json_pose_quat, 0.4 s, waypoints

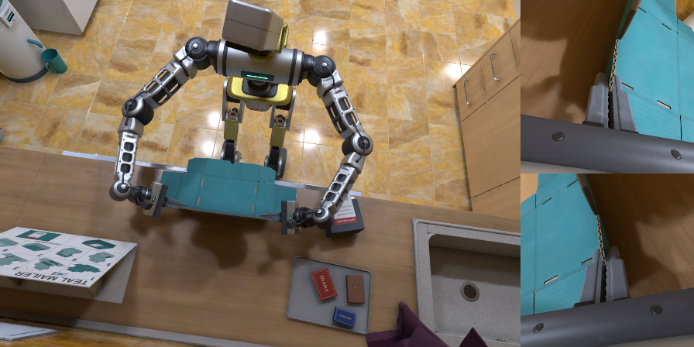R 568 -191 45, -2 87 -50, 96 -13 -25, 2. L 563 98 44, 1 -87 -49, -96 -15 25, 2. Base. Camera 836 63 1120, -37 0 -93, -14 99 5
{"right": {"position": [0.568, -0.191, 0.045], "rotation": [0.406, -0.690, -0.522, -0.295], "gripper": 0.002}, "left": {"position": [0.563, 0.098, 0.044], "rotation": [0.403, 0.694, -0.513, 0.303], "gripper": 0.002}, "base": [0.000, 0.000, 0.000]}

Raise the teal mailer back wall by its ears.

{"right": {"position": [0.569, -0.189, 0.044], "rotation": [0.410, -0.688, -0.518, -0.300], "gripper": 0.021}, "left": {"position": [0.564, 0.096, 0.043], "rotation": [0.406, 0.695, -0.509, 0.306], "gripper": 0.026}}
